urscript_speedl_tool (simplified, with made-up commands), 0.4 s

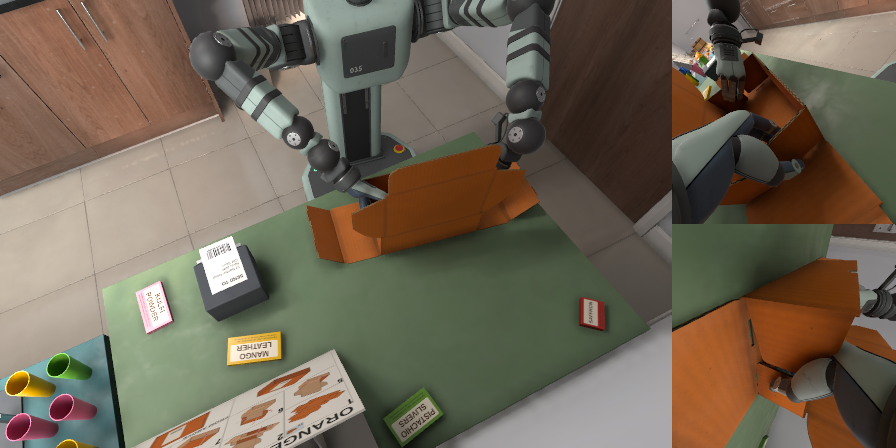R 26 790 459, 9 66 -74, 99 5 16, 0, tips 9 32 104, 18 42 105, 2 41 104, -10 41 103. L 226 790 563, 4 98 18, 96 -9 25, 17, tips 13 -24 104, 18 -55 105, 3 -52 105, -10 -53 102. Base. Camera 821, -7 86 51, 100 9 0

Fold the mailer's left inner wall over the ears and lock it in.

right: speedl(in_tool([0.000, 0.001, 0.000, 0.00, -0.01, 0.00]), a=5)
right: rq_move(255)
right: set_thumb([0.000, 0.000, 0.000])
right: set_index([0.000, 0.000, 0.000])
right: set_middle([0.000, 0.000, 0.000])
right: set_ring([0.000, 0.000, 0.000])
left: speedl(in_tool([0.005, 0.003, -0.072, 0.00, 0.00, 0.00]), a=5)
left: rq_move(176)
left: set_thumb([0.000, 0.010, 0.000])
left: set_index([0.000, -0.011, 0.000])
left: set_middle([0.000, -0.013, 0.000])
left: set_ring([0.000, -0.012, 0.000])
set_base([0.000, 0.000, 0.000])
